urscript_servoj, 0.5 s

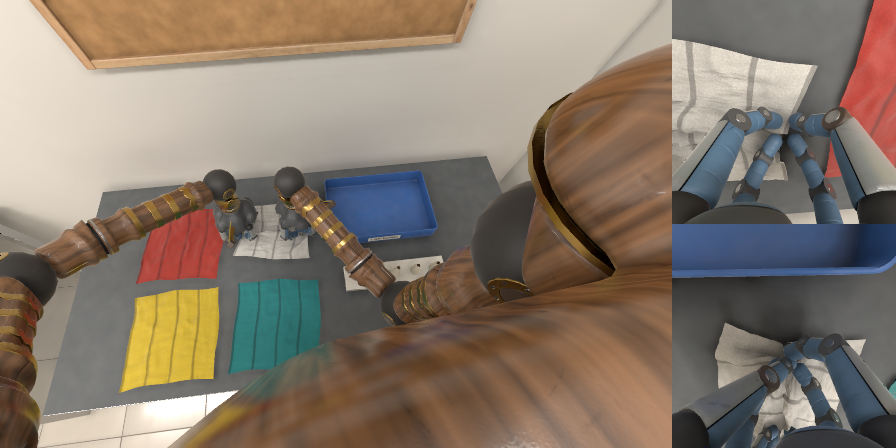R joints -23 1 7 103 -1 -103 -98, 528 -120 840, 1 -1 -100, -39 92 -1, 0, tips 0 11 173, 14 0 172, 0 30 176, -14 1 171. L joints 28 61 -112 87 58 -72 4, 608 60 838, 2 6 -100, -39 92 4, 21, tips 0 23 179, 20 4 178, -1 -18 178, -20 0 179. Torso joints 538. Base. Head -28 64. Camera 90 -28 1761, 38 -20 -90, -46 -89 0
servoj([-0.3949, 0.0133, 0.1281, 1.7907, -0.0092, -1.7945, -1.7105]) # right
rq_move(255) # right
set_thumb([0.000, 0.011, 0.173]) # right
set_index([0.014, 0.000, 0.172]) # right
set_middle([0.000, 0.030, 0.176]) # right
set_ring([-0.014, 0.001, 0.171]) # right
servoj([0.4926, 1.0657, -1.9529, 1.5211, 1.0048, -1.2591, 0.0727]) # left
rq_move(227) # left
set_thumb([0.000, 0.023, 0.179]) # left
set_index([0.020, 0.004, 0.178]) # left
set_middle([-0.001, -0.018, 0.178]) # left
set_ring([-0.020, 0.000, 0.179]) # left
set_torso([0.538])
set_base([0.000, 0.000, 0.0000])
set_head([-0.4804, 1.1188])

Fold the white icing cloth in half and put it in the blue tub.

set_thumb([0.000, 0.019, 0.167]) # right
set_index([0.001, 0.000, 0.164]) # right
set_middle([0.000, 0.010, 0.165]) # right
set_ring([-0.005, 0.000, 0.165]) # right
servoj([0.4947, 1.0609, -1.9501, 1.5197, 1.0022, -1.2490, 0.0693]) # left
rq_move(246) # left
set_thumb([0.000, 0.014, 0.179]) # left
set_index([0.011, 0.000, 0.179]) # left
set_middle([0.000, -0.012, 0.178]) # left
set_ring([-0.010, 0.000, 0.178]) # left
set_base([0.000, 0.000, -0.0002])
